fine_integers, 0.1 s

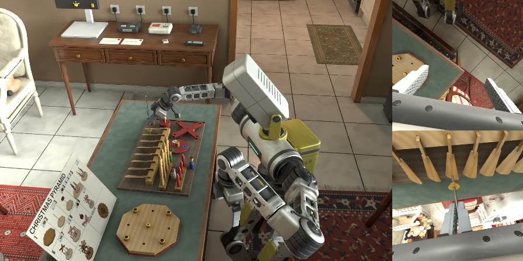R 399 -589 960, 62 -19 -77, 29 96 0, 5. L 311 229 1150, 0 0 -100, 0 100 0, 110. Base. Camera 657 1003 2097, -24 -76 -60, -95 32 -2
39923,-58851,95966,3557,24204,-1332,474,31056,22946,115016,-4,31414,5,11000,0,0,0

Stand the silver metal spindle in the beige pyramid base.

41552,-52791,96366,1751,24367,-673,1,31058,22965,114983,-5,31417,-3,11000,-22,0,0
